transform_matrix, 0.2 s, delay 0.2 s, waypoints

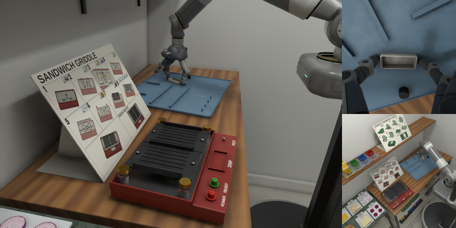R 673 -316 893, 2 -1 -100, 82 -57 2, 90, tips 0 -58 176, 30 125 157, 0 56 178, -30 125 157. Base. Camera 403 980 1301, 20 -89 -42, -97 -23 3
matrix: 0.574 0.818 0.020 0.673 0.819 -0.574 -0.013 -0.316 0.001 0.024 -1.000 0.893; gripper: 0.090; thumb: 0.000 -0.058 0.176; index: 0.030 0.125 0.157; middle: 0.000 0.056 0.178; ring: -0.030 0.125 0.157
base: 0.000 0.000 0.000

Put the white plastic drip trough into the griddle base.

matrix: 0.567 0.823 0.022 0.673 0.824 -0.567 -0.014 -0.316 0.001 0.026 -1.000 0.893; gripper: 0.078; thumb: 0.000 -0.051 0.176; middle: 0.000 0.049 0.178
base: 0.000 0.000 0.001
